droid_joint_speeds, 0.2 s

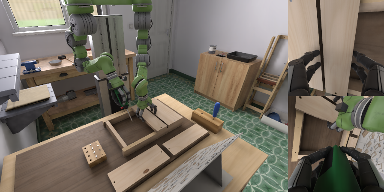R joints -13 -58 53 118 32 -101 26, 366 -127 225, 46 13 -88, 83 29 48, 19, tips 20 -17 144, 18 18 146, -18 16 145, -18 -17 145. L joints -36 -19 64 46 32 -121 169, 395 22 85, -1 22 -97, 2 -97 -22, 83, tips 19 50 146, 18 -50 147, -18 -50 147, -18 50 147. Torso joints 834. Base. Camera 1035 -423 700, -72 47 -52, 55 83 -1

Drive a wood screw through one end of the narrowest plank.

[0.06, 0.04, 0.06, -0.07, 0.08, -0.10, -0.03, 0.97, 0.000, 0.000, 0.000, 0.000, 0.000, 0.000, 0.000, 0.000, 0.000, 0.000, 0.000, 0.000, -0.02, -0.01, 0.05, -0.01, 0.03, -0.05, 0.04, 0.33, 0.000, 0.006, 0.000, 0.000, 0.000, 0.000, 0.000, 0.000, 0.000, 0.000, 0.000, 0.000, 0.000, 0.000, 0.000, 0.00]
